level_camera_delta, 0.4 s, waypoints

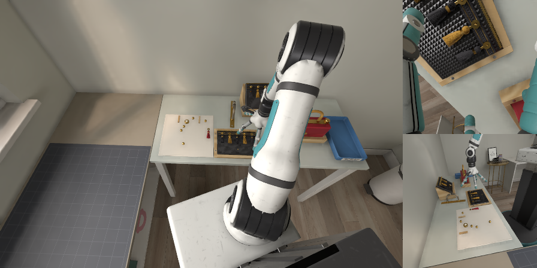R 288 817 563, 0 100 0, 100 0 5, 158, tips 0 -91 147, 113 -37 129, 53 73 146, -53 72 146, -113 -37 129. Camera 924, 0 83 56, 100 0 0

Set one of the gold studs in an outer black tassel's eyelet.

R493493500500494500489t500511500i500500500m495493500r506492500l500500500
